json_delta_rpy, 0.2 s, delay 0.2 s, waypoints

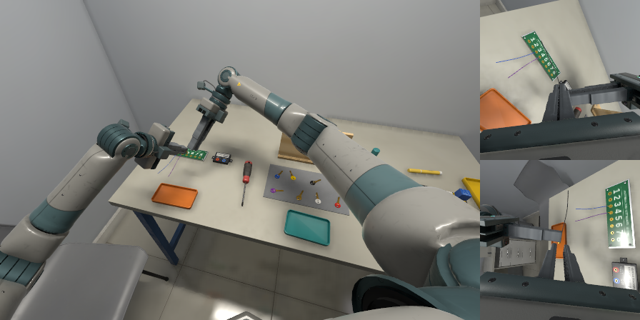R 699 -56 947, -29 65 -70, 51 -51 -69, 16. L 705 -16 939, 51 -51 -69, 29 -66 70, 1. Camera 133 -27 1441, 65 -23 -72, -34 -94 0

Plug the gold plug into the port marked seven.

{"right": {"position": {"x": -0.1, "y": -1.6, "z": -0.6}, "rotation": {"roll": 0.5, "pitch": -0.8, "yaw": -0.2}}, "left": {"position": {"x": 0.7, "y": -1.5, "z": -0.3}, "grip": 0.00}}
